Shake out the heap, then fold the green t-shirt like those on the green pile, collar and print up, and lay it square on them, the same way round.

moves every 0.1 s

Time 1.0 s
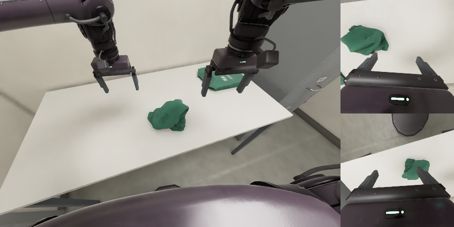C552 R542563323500600500401500486110e595488267 L452579345500600500401500486110e413505281 E492552

R500499499 L500499499500500500497
L505502498501501500500
L514505496502503500490e504496499
L524510494504506500500e509491497
R500500498 L534515493506508500491e510494500
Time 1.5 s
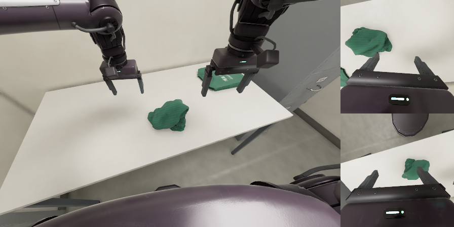C552 R542563323500600500401500486110e595488267 L460582343500600504400500492094e415503280 E492552

L538519494507509499500e508501506
L538522496507509499492e508506510
L536524498508510499500
L535526499508511499492
L532529499508511499500
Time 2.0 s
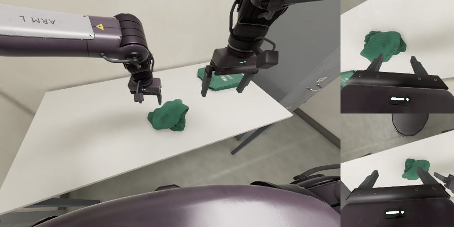C552 R542563323500600500401500486110e595488267 L480596343503598518401501512077e420506285 E492552

L529532500509511499493
L525535501508511498500e511514513
L520537502507511499500
L514539504506507499500
L510541506503503499500
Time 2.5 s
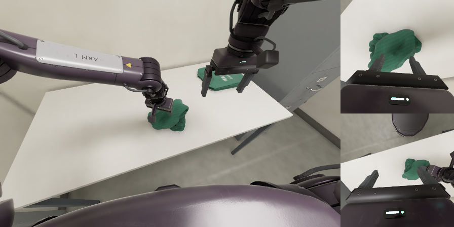C552 R542563323500600500401500486110e595488267 L492617344509595529404500529070e426515294 E492552

L506542509e508534517
L504541511e504543517
L501535510e501538512
L499527507e501528507
L499516503e501519504
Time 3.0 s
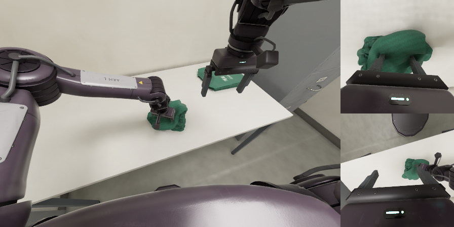C552 R542563323500600500401500486110e595488267 L494637350509595529404500529070e429534300 E492552

L499505500
hold
hold
hold
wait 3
L498499499
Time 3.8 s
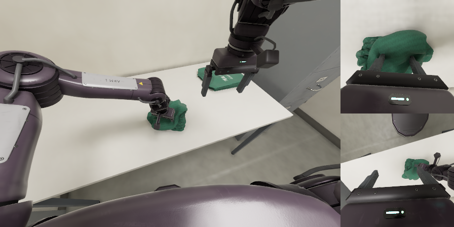C552 R542563323500600500401500486110e595488267 L494637350509595530404500529070e429535301 E492552

hold
hold
L500500499500500500477
hold
hold
L499499499
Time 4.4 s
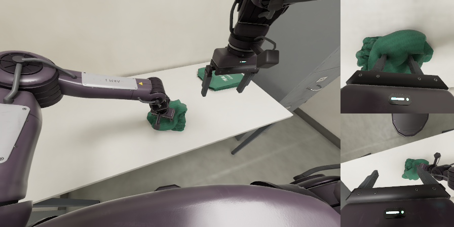C552 R542563323500600500401500486110e595488267 L494637350509595529404500529054e429535301 E492552

hold
L499499499500500500497
L499499499500500500490
hold
L499500499500500500509
hold
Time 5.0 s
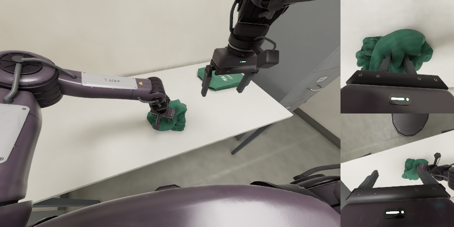C552 R542563323500600500401500486110e595488267 L494637350509595529404500529037e429535301 E492552

hold
L500499499
L500499499501500500477
hold
hold
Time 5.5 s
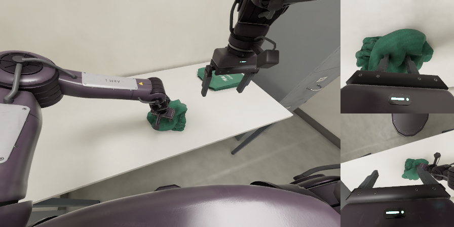C552 R542563323500600500401500486110e595488267 L494637350509595530404500529046e429535301 E492552

hold
hold
hold
L499499499500500500490
L499499499500500500490
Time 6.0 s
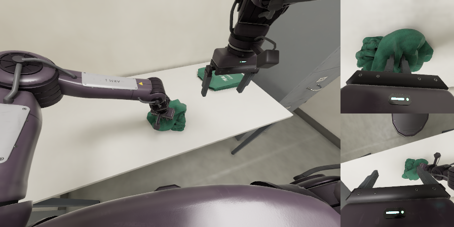C552 R542563323500600500401500486110e595488267 L494637350509595530404500529015e429535301 E492552

L499499499500500500493
L499500499500500500493
L499500499500500500495
L500500499500500500495
L500499499500500500495
hold
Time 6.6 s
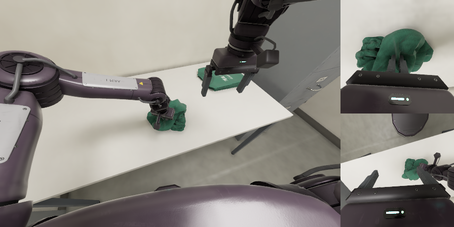C552 R542563323500600500401500486110e595488267 L494637350508595530404499529009e429535301 E492552

hold
hold
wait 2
L499489499501500499500
L499476499502500499500
L498463499504500499500
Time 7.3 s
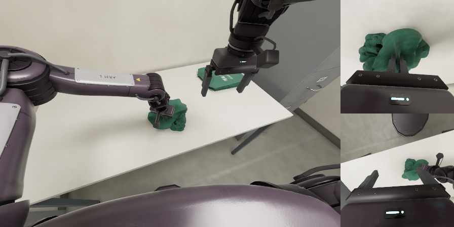C552 R542563323500600500401500486110e595488267 L494630350509594532404500529009e427533300 E492552

L497455499505500498500e490476491
L497450500505500498500e489474489
L498449500505500499500e490476488
L498450500505500499500e491477487
L497451500505500498500e490478486
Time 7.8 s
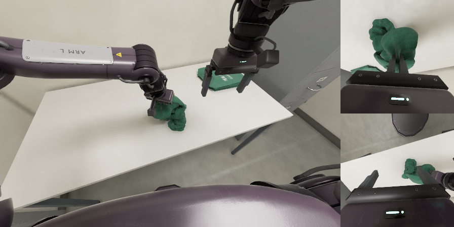C552 R542563323500600500401500486110e595488267 L493602351512590541404500529009e421519293 E492552

L497450500505500498500e490479486
L497450500505500498500e491481486
L496450500506500498500e491482485
L496449500507500498500e491483484
L496449500508500498500e490485483
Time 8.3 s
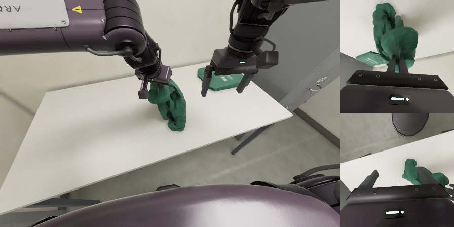C552 R542563323500600500401500486110e595488267 L491575351516584551404500529009e415508284 E492552

L497450500509501497500e490487483
L496449501509501497500e489488483
L495449501509501497500e490489484
L495449501509501497500e491490484
L495449501509501497500e492491484
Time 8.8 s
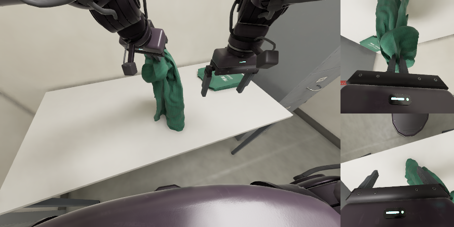C552 R542563323500600500401500486110e595488267 L489546352521574564405500531009e409501274 E492552

L495449502509501496500e493492485
L494449502509501496500e493493486
L494449501510501497500e495493487
L493449501510500497500e496494488
L493449501509500496500e497494489
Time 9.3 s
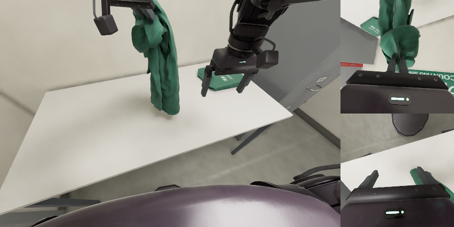C552 R542563323500600500401500486110e595488267 L486518354526560576405501532008e406496266 E492552

L493449502509501497500e498495489
L493448502510501497500e499495490
L493448501510501496500e499495491
L492449501509501496500e500495492
L492449502509501497500e502495493
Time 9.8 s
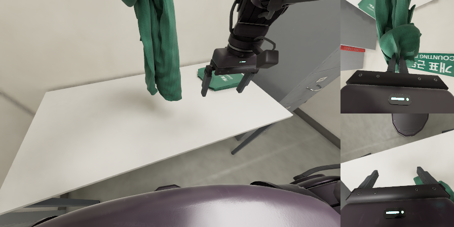C552 R542563324500600500401500486110e595488267 L482490355531545584406501535008e406493260 E492552

L492449502510501497500e503494494
L492449501510501497500
L491449501509501497500
L491449501509501497500
L490449502510500496500e508494496
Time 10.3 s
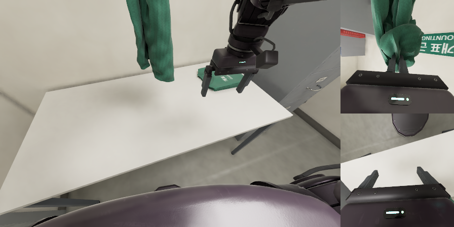C552 R542563324500600500401500486110e595488267 L477462357535528589407500536008e409489257 E492552

L490451502510500496500e509493496
L492460500508501498500
L495471499505501498500
L497485499503500498500
L499495499
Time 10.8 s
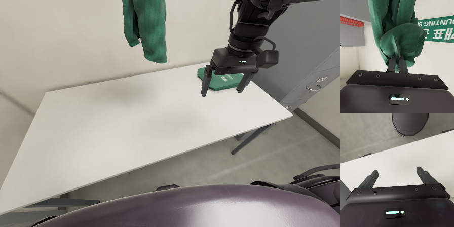C552 R542563324500600500401500486110e595488267 L474446358536518591407500537008e413486256 E492552

L499499499501500500500
hold
hold
L500499498 E503493
E511471
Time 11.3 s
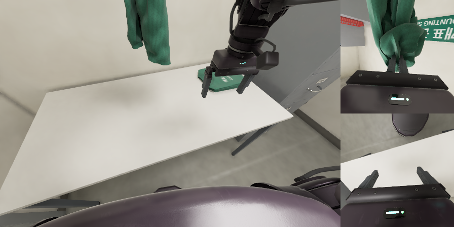C551 R543563323500600500401500486110e595489266 L475446358537517591407500538008e413487256 E492551

E523440
E533415
E537407
E531421
E520450
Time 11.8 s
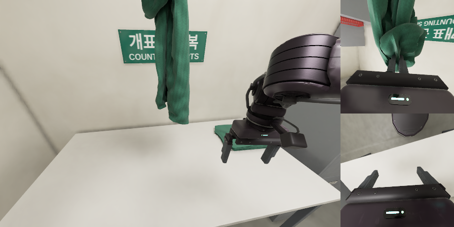C527 R557572310500600500400500503110e600497246 L496455356551518584415500552008e418495265 E502527

hold
hold
hold
hold
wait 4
L499561498491500506500
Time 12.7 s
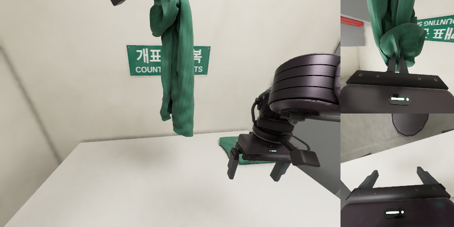C524 R559573309500600500400500505110e600498243 L498456355553518583416500554008e419496266 E503524

L499621497481500512500
L497600499484501510500
L497538499
L500458497507500495500
L503388496521500487500e520481490
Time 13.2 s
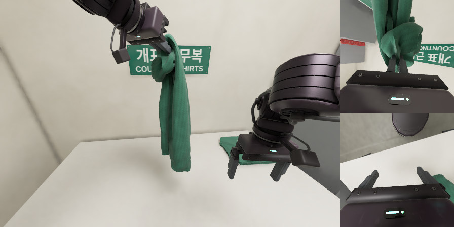C524 R559573308500600499400500505110e601498242 L498484355551534579416501554008e410504271 E503524

L502398495520500488500e520482490
L500458497e508494498
L499541503494500504500e490509507
L497612503479500513500e479520513
L495603501480500512500e484518512
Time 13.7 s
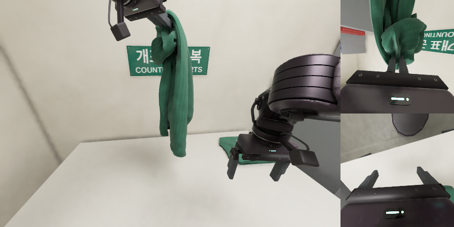C524 R559573309500600500400500505110e600498244 L498482356551532580416500554008e410504272 E503524

L497540497
L501457495507500496500
L504387496522500487500e521481490
L502397496520500487500e520483491
L500458498e508494498
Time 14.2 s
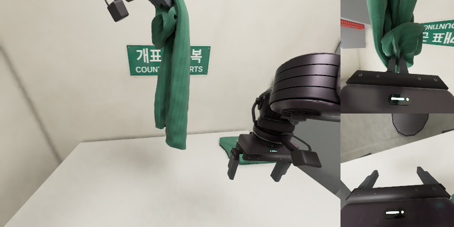C524 R559572308500600500400500505110e600498243 L498460355554517583416500554008e415499269 E503524

L498541503494500504500e490509507
L497612503480500513500e479520513
L496602500481500512500
L497542497491500506500
hold
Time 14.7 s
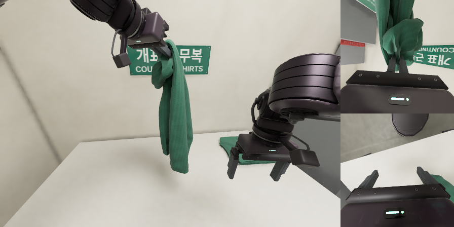C524 R559573308500600499400500505110e600498242 L498493355550540577416500554008e409506272 E503524

hold
hold
hold
hold
hold
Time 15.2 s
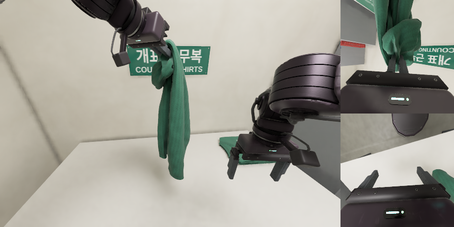C524 R559573309500600500400500505110e600498243 L498493355549541577416500554008e409505273 E503524

hold
hold
hold
hold
hold
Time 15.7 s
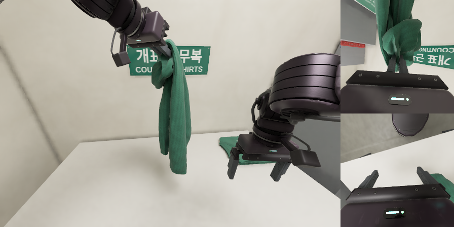C524 R559573308500600500400500505110e600498243 L498492355549540577416500554008e409505273 E503524

hold
hold
hold
hold
hold
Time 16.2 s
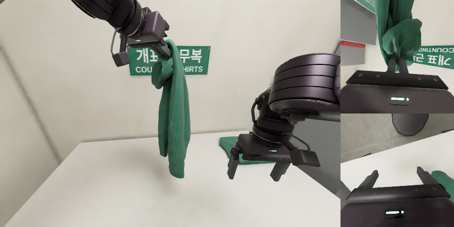C524 R559573308500600500400500505110e600498243 L498493355549541577416500554008e409505273 E503524

hold
hold
hold
hold
hold
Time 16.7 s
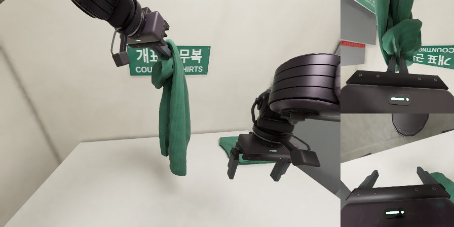C524 R559573308500600500400500505110e600498243 L498493355549541577416500554008e409505273 E503524

hold
hold
hold
hold
hold
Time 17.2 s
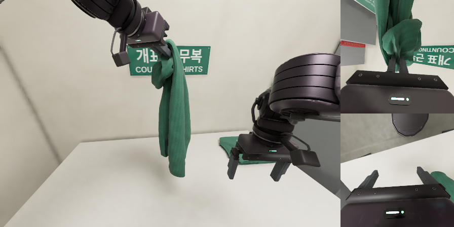C524 R559573308500600500400500505110e600498243 L498493355549541577416500554008e409505273 E503524

hold
hold
hold
hold
hold
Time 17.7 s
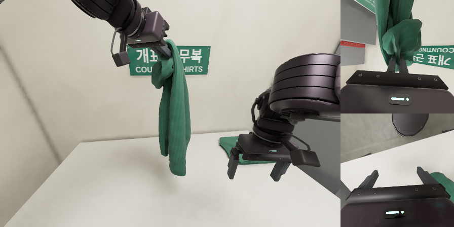C524 R559573308500600500400500505110e600498243 L498493355549541577416500554008e409505273 E503524

hold
hold
hold
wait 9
R501499499
R504500501501499501500
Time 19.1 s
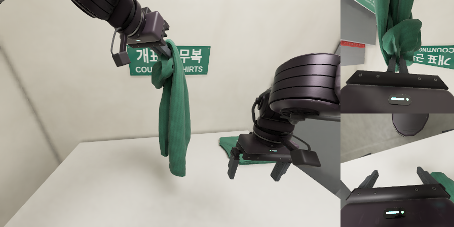C524 R559573309500600500400500505110e600498243 L498493355549541577416500554008e409505273 E503524

R508501503503498503500e506503495
R512501505504497504500e508504491
R515502506504496505500e510505491
R517503508505495506500e512508489
R519504509507494507500e514510486
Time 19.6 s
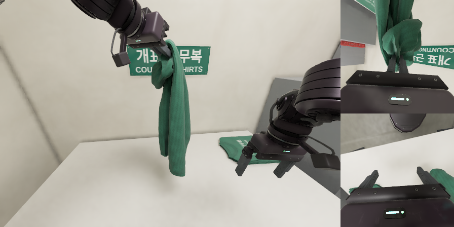C524 R567574313490599507401490496110e606501238 L498493355549541577416500554008e409505273 E503524

R520506509508494507500e516513485
R520508509509493508500e517515485
R519510509510492509500e518518484
R517512510512491509500e519521484
R514514510513491510500e519525485
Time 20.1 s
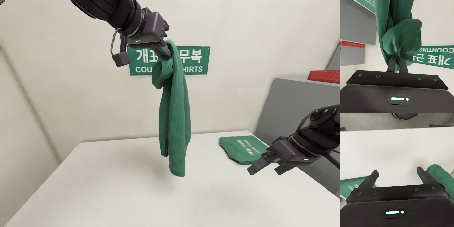C524 R578580319470593523406475477110e616511228 L498493355549541577416500554008e409505273 E503524

R510516511514490510500e519527486
R506518511515490510500e519530488
R500519511516490510500e518532490
R494519512517490510500e516533493
R489519512518490509500e515535497
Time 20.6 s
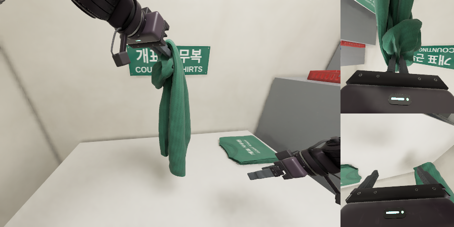C524 R578591327446574540419468451110e626528221 L498493355549541577416500554008e409505273 E503524

R483518512518491509500e514536499 L498499498
R477516512518491508500e511534504
R473515511518491508500e509535508
R470513510517492507500e508535510
R468510508517493506500e506532510
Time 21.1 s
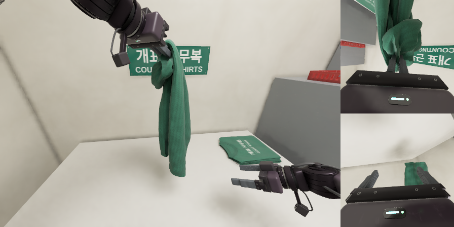C524 R564600333429549550434478428110e631547223 L498493355549541577416500554008e409505273 E503524

R466508507516494506500e504529513
R466506506514495505500e503525515
R468505504513496504500
R470504502512496503500
R472502500510496503500
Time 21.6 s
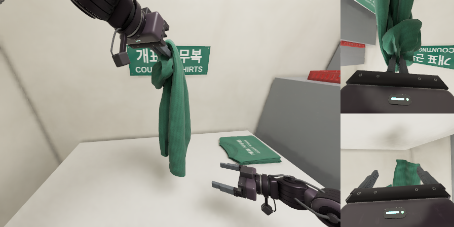C524 R547603336420529553443492418110e633560230 L498493355549541577416500554008e409505273 E503524

R475501499508497503500e499515514
R479500499507498502500e500509512
R484500499506498501500
R488500499504499500500
R492500498502500500500
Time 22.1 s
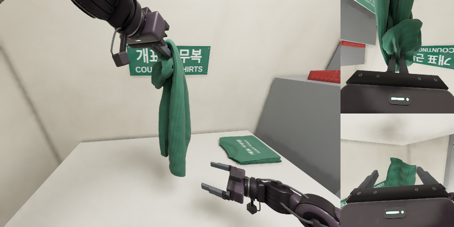C524 R538604336418521553446500416110e632565235 L498493355549541577416500554008e409505273 E503524

hold
hold
hold
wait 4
R499499498
hold
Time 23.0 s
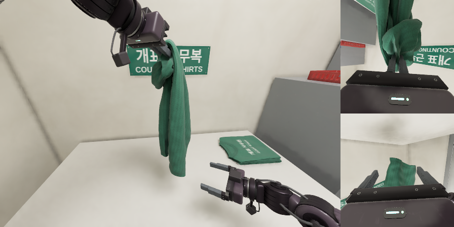C524 R538604336418521553446500416110e632566235 L498493355549541577416500554008e409505273 E503524

hold
R498499499500498500500 L499498498500503500500
R498498499500496500496 L499497497500506500500
R498498499500495500500 L498497496500510500500
R498498499501494501493 L497496495500513500500
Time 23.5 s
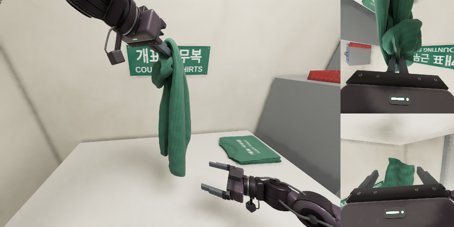C524 R537604336415521548451500413110e632566237 L498492354557541571422499563008e407507273 E503524

R498498498501494501500 L497495495500513500500
R498497498500494500495 L498495494500513501500
R499498498500494500500 L499495494500514501500
R499498498500493500500 L499495494500514500500
R499498499500493500500 L498495494499513500500
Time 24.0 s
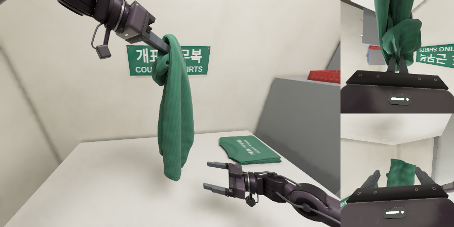C524 R537603336409520537462500407100e631568239 L498490352573542554441499581008e405510275 E503524

R498498499500493501495 L497495494499513501500
R499498498500494501500 L498496494500514501500
R499498498500494500497 L498496493500514500500
R499498498501493500500 L498495493500513500500
R498498498501493500500 L497495494500513501500
